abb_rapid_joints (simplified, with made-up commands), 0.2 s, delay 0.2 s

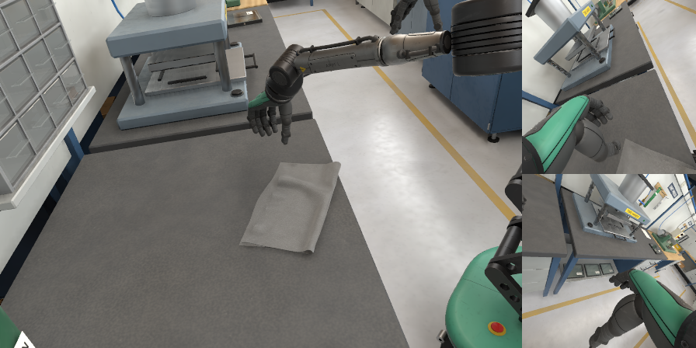R joints 104 20 -79 113 -116 100 -91, 428 48 380, 0 0 -100, 100 0 0, 96, tips 15 -12 123, 21 106 124, 4 106 125, -13 107 122, -28 104 102. L joints -47 110 38 81 123 -39 -29, 566 447 256, 3 -1 -100, -93 37 -3, 40, tips 14 -20 124, 21 -75 125, 4 -74 125, -13 -74 121, -28 -76 109. Torso joints 256. Camera 14 1053 706, 60 -57 -56, -75 -65 -14
T_ROB_R: MoveAbsJ [103.7,19.5,-79.3,113.2,-115.9,100.5,-91.4], v10, fine, tool0;
T_ROB_R: g_MoveTo 96.0;
T_ROB_R: Set_thumb [14.9,-12.0,123.1];
T_ROB_R: Set_index [21.1,105.6,124.2];
T_ROB_R: Set_middle [3.9,106.3,125.3];
T_ROB_R: Set_ring [-12.6,106.7,121.6];
T_ROB_R: Set_little [-28.2,104.3,102.2];
T_ROB_L: MoveAbsJ [-46.8,109.7,37.6,80.9,122.8,-39.2,-28.6], v10, fine, tool0;
T_ROB_L: g_MoveTo 39.6;
T_ROB_L: Set_thumb [14.4,-19.6,124.2];
T_ROB_L: Set_index [20.9,-74.6,124.9];
T_ROB_L: Set_middle [3.8,-73.8,125.0];
T_ROB_L: Set_ring [-13.0,-74.4,121.4];
T_ROB_L: Set_little [-28.0,-76.1,109.5];
Set_torso [256.3];

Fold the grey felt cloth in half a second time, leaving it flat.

T_ROB_L: MoveAbsJ [-43.5,108.5,34.7,83.4,118.1,-38.1,-22.0], v80, fine, tool0;
T_ROB_L: g_MoveTo 44.4;
T_ROB_L: Set_thumb [15.4,-16.3,124.2];
T_ROB_L: Set_index [20.9,-77.7,124.9];
T_ROB_L: Set_middle [3.8,-77.2,125.0];
T_ROB_L: Set_ring [-13.0,-78.6,121.4];
T_ROB_L: Set_little [-28.0,-80.2,109.4];
